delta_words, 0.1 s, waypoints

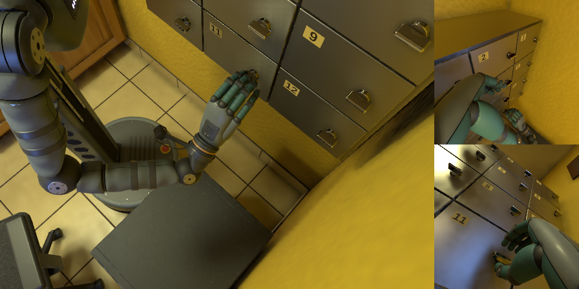R 62 608 375, 63 0 78, 3 -100 -2, 31, tips 15 24 124, 21 70 125, 4 69 125, -12 69 122, -28 71 109. L -139 131 414, 17 77 -61, -96 0 -27, 96, tips 15 12 123, 21 -106 124, 4 -107 125, -13 -107 122, -28 -104 102. Camera 1139, 2 93 36, 100 -2 0

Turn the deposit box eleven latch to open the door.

R right 8 away 9 tipaway 0 close 7t499504500i500496500m500495500r500495500l500495500 L left 1 down 1
